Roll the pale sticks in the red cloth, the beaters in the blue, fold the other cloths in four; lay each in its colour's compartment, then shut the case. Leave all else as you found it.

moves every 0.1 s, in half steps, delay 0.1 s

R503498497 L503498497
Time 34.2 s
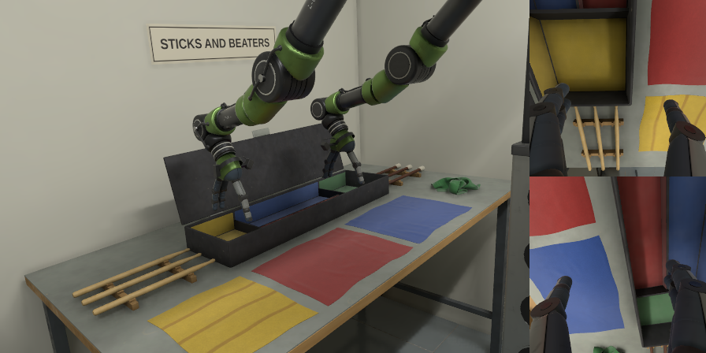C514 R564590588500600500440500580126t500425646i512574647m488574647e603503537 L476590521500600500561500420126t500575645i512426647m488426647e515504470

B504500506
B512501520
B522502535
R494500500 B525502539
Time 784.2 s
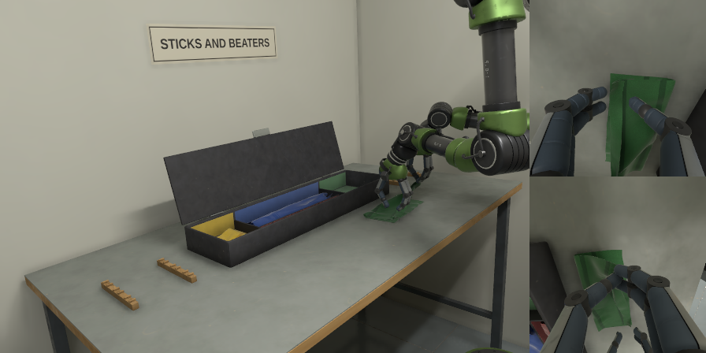C514 R635603611500600500571500429000t500498645i512504646m488503648e726554562 L601613574500600500425500567030t500524645i512477646m488477646e634554478

R501498499497500505500 L503492513504502496500
R503498500494500508500 L506490519506502495500
R501500499494500508500 L506488522507502493500
R503500500493500507500 L506488522509502492500
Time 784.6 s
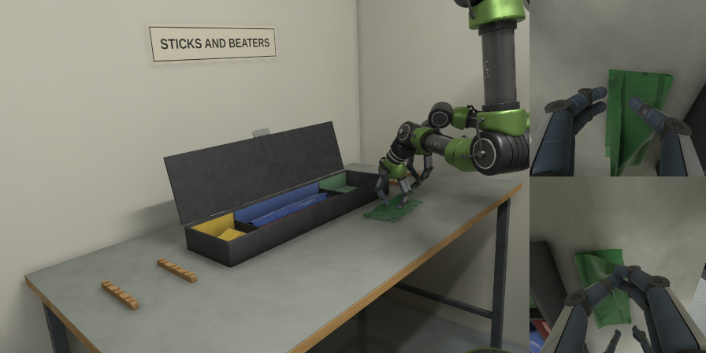C514 R635603611497600497571500429000t500498645i512504646m488503648e727554561 L602612577503600503426501567030t500524645i512477646m488477646e634554480

R501500499494500508500 L506488522509502492500
R503498500492500509500 L506488522509502492500
R503498500492500509500 L507488523509502492500
R501498499491500508500 L506488522507502493500
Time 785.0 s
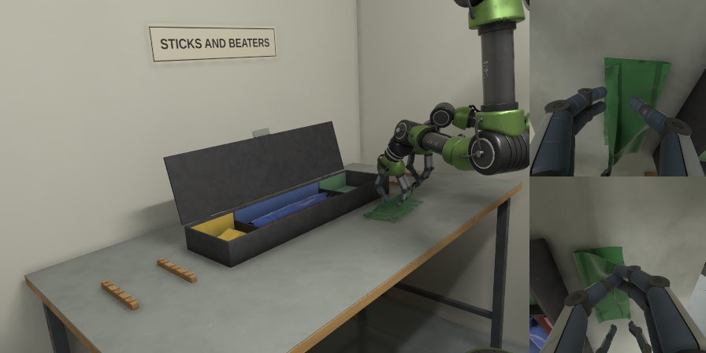C514 R635603611492599493571501429000t500498645i512504646m488503648e727554560 L603610581508599508427501568030t500524645i512477646m488477646e634555481

R501500499494500508500 L506488522507502493500
R501500499494500508500 L506488522507502493500
R503500500494500508500 L507488523509502492500
R503498500491500508500 L506488522509502492500
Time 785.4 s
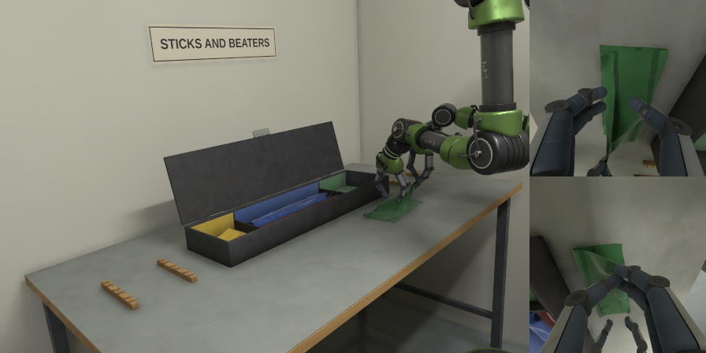C514 R635603611487599489571501429000t500498645i512504646m488503648e728553559 L604608585512599512428501569030t500524645i512477646m488477646e633555483

R501498499491500508500 L506488522508502491500
R501500499494500508500 L506488522506502492500
R501500499495500507500 L506490519507502493500
R503500500495500507500 L505492514506502495500
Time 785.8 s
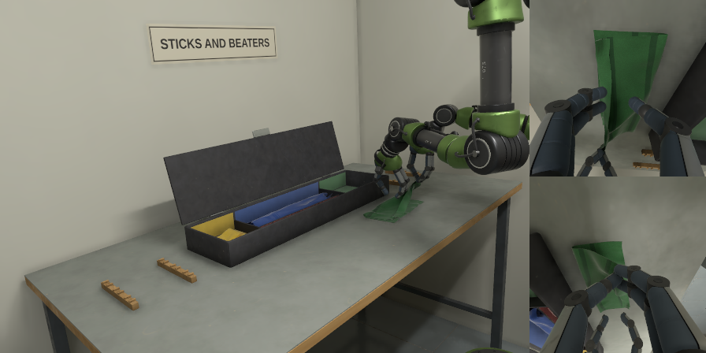C514 R635603611483597484571501429000t500498645i512504646m488503648e728553557 L605606589517597516429501570030t500524645i512477646m488477646e633555486

hold
hold
hold
hold
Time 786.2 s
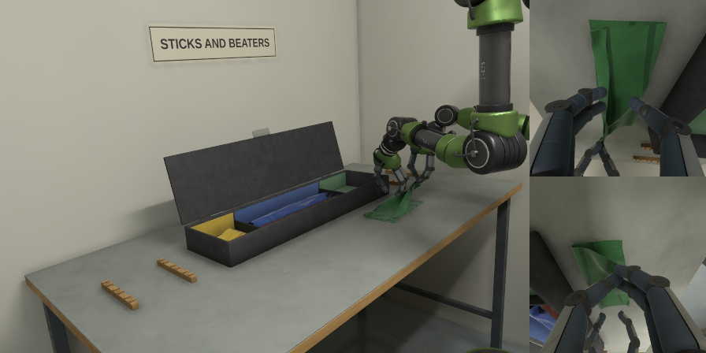C514 R636603612481597482571501429000t500498645i512504646m488503648e728553557 L605605591519597518429501571030t500524645i512477646m488477646e633555486

L504498499
L510498499
L518500500501498499500
L524500500
L530500500501496499500
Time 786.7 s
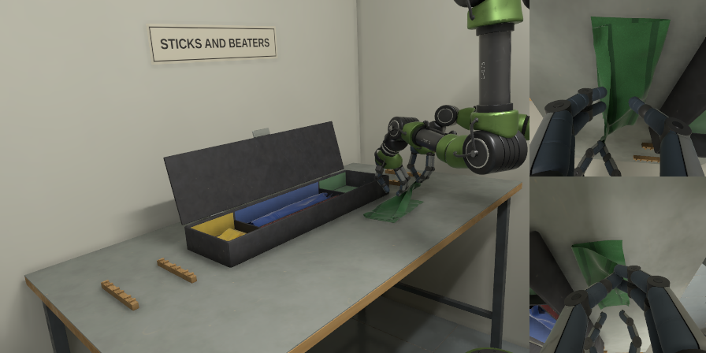C514 R636603612481597482571501429000t500498645i512504646m488503648e728553557 L608605591519596518429501570030t500524645i512477646m488477646e633555485

L530498500
L530498500
L527500500500498497500
L523506501
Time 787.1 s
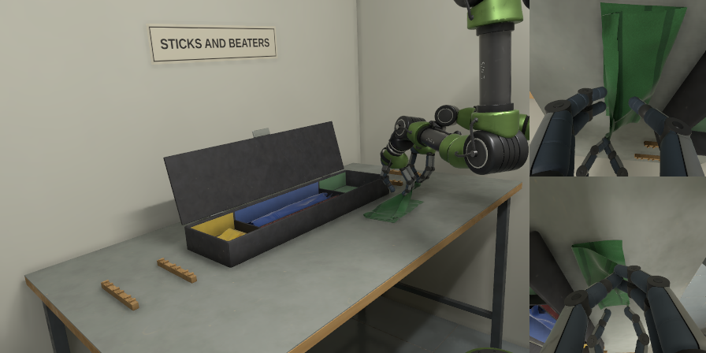C514 R636603612481597483571501429000t500498645i512504646m488503648e728553557 L612605591519596519428501569030t500524645i512477646m488477646e633555484

L520510501
L514514501
L510516502
L507518502
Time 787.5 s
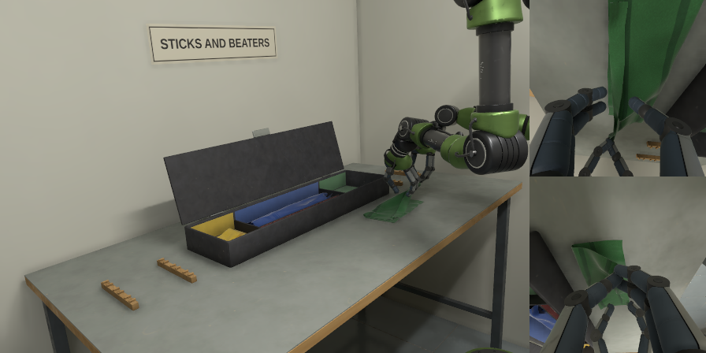C514 R636603612481597483571501429000t500498645i512504646m488503648e728553557 L615607592520596519427502568030t500524645i512477646m488477646e632555484

L506518500
L506514500
L504510499
L503506500
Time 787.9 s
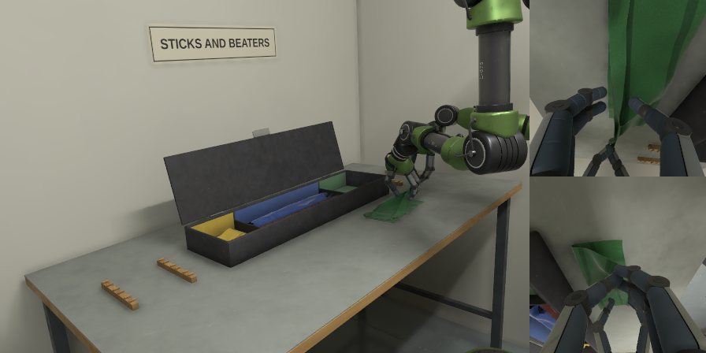C514 R636603612481597483571501429000t500498645i512504646m488503648e728553557 L616610592520596519427502569030t500524645i512477646m488477646e632555484

hold
hold
L501498499
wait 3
L503502500
L504504502
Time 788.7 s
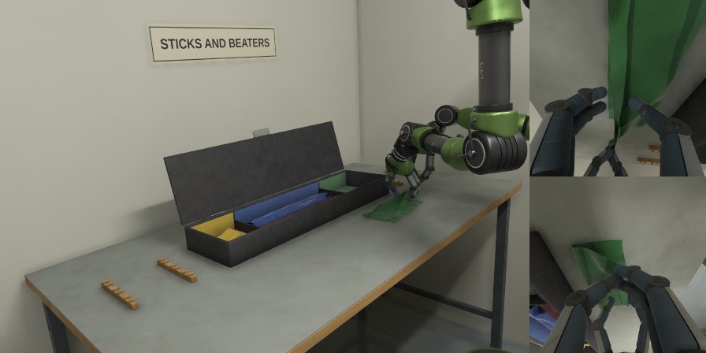C514 R636603612481597483571501429000t500498645i512504646m488503648e728553557 L616611592520596519427502569030t500524645i512477646m488477646e632555484

L508506506
L509508508
L511510509
L511512509
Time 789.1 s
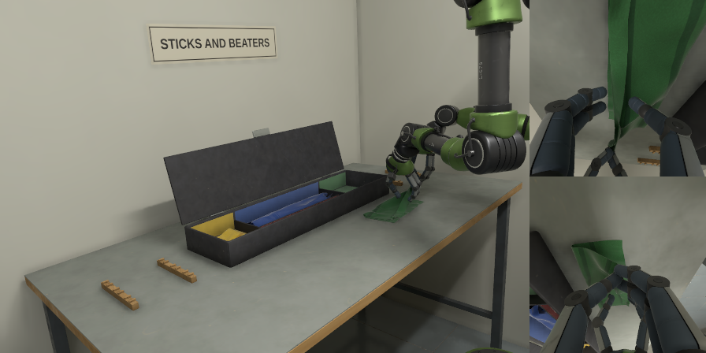C514 R636603612481597483571501429000t500498645i512504646m488503648e728553557 L617612593520596519427502569030t500524645i512477646m488477646e632555485

L512512511
L511512509
L509510508
L508508506
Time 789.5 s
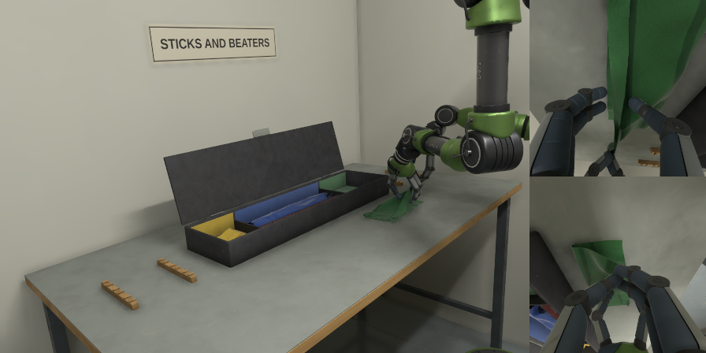C514 R636603612481597483571501429000t500498645i512504646m488503648e728553557 L619614595520596519427502569030t500524645i512477646m488477646e631555487

hold
hold
hold
hold
Lt500496500i500504500m500504500
